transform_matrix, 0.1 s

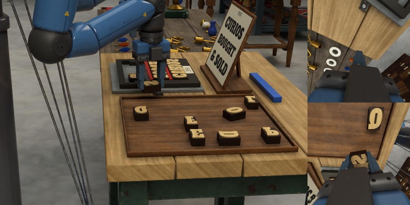R 286 -175 66, 1 0 -100, -98 19 -1, 49. L 495 299 81, 0 0 -100, -99 13 0, 0. Base. Camera -422 -1330 536, 49 79 -36, 85 -52 2
right matrix: -0.189 -0.982 0.006 0.286 -0.982 0.189 -0.002 -0.175 0.001 -0.006 -1.000 0.066; gripper: 0.049
left matrix: -0.130 -0.992 0.002 0.495 -0.992 0.130 0.001 0.299 -0.001 -0.002 -1.000 0.081; gripper: 0.000
base: 0.000 0.000 0.000

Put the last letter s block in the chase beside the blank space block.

right matrix: -0.235 -0.972 0.001 0.301 -0.972 0.235 0.001 -0.132 -0.001 -0.001 -1.000 0.074; gripper: 0.039
left matrix: -0.130 -0.992 0.002 0.495 -0.992 0.130 0.001 0.300 -0.001 -0.002 -1.000 0.081
